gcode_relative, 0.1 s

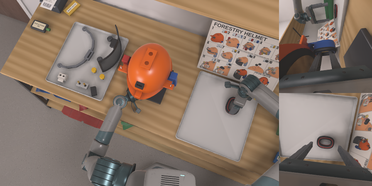R 618 -205 84, 0 0 -100, 99 -13 0, 111. L 618 171 105, 68 -73 10, 5 -9 -99, 31. Base. Camera 47 28 1657, 28 15 -95, 32 -95 -6

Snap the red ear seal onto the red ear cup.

T1 G91 G1 X0.1 Y0.0 Z-14.2 A0.0 B0.0 C0.3 S111.0
T2 G91 G1 X0.0 Y0.0 Z0.0 A0.0 B0.0 C0.0 S21.8
M100 (base) 0.0 0.3 0.0
